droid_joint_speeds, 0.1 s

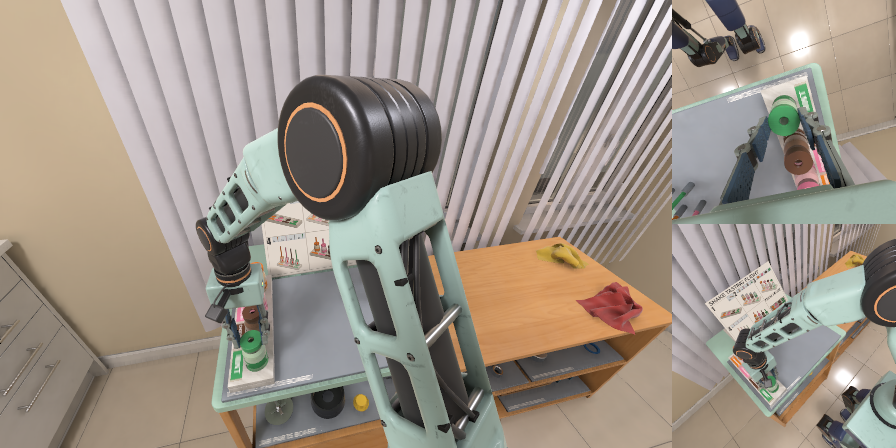R joints -20 26 15 108 -6 50 38, 406 247 139, -6 0 -100, 1 100 0, 47. Torso joints 385. Base. Camera 7 120 699, 81 -14 -57, -17 -99 0

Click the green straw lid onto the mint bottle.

[0.00, 0.00, 0.00, 0.00, 0.00, 0.00, 0.00, 0.55, 0.000, 0.000, 0.000, 0.00]
